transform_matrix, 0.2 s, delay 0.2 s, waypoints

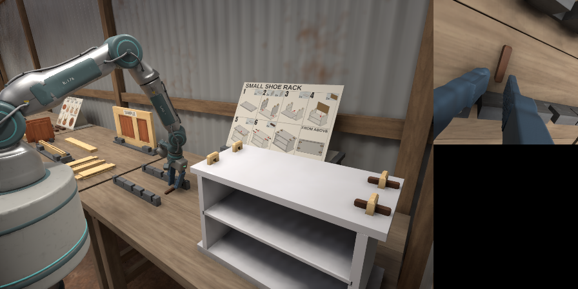R 528 -210 816, 8 26 -96, 26 93 27, 25. Base. Camera -374 -787 1361, 88 34 -33, 34 -94 -5
matrix: -0.961 0.265 0.076 0.528 0.275 0.927 0.256 -0.210 -0.003 0.267 -0.964 0.816; gripper: 0.025
base: 0.000 0.000 0.000

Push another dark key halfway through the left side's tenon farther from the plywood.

matrix: -0.961 0.264 0.076 0.534 0.275 0.927 0.255 -0.209 -0.003 0.266 -0.964 0.798
